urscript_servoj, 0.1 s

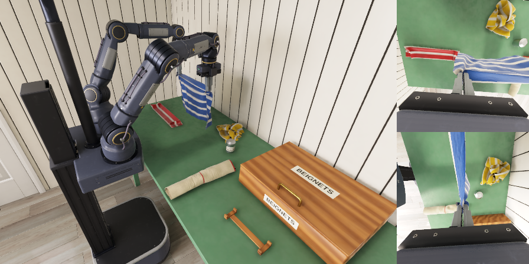R joints -3 34 22 65 -30 90 -65, 536 -157 392, 1 1 -100, 100 -1 1, 3. L joints -36 37 -36 65 1 86 5, 537 157 392, 0 0 -100, 0 -100 0, 3. Torso joints 593. Base. Camera -40 -994 794, 44 71 -55, 85 -53 -1
servoj([-0.0579, 0.5936, 0.3874, 1.1412, -0.5318, 1.5790, -1.1351]) # right
rq_move(248) # right
servoj([-0.6234, 0.6393, -0.6345, 1.1349, 0.0133, 1.4935, 0.0845]) # left
rq_move(249) # left
set_torso([0.593])
set_base([0.000, 0.000, 0.0000])

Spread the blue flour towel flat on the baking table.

servoj([-0.0592, 0.5966, 0.3866, 1.1380, -0.5337, 1.5805, -1.1360]) # right
rq_move(246) # right
servoj([-0.6211, 0.6421, -0.6346, 1.1318, 0.0129, 1.4946, 0.0834]) # left
rq_move(247) # left
set_base([-0.034, -0.034, -0.0014])
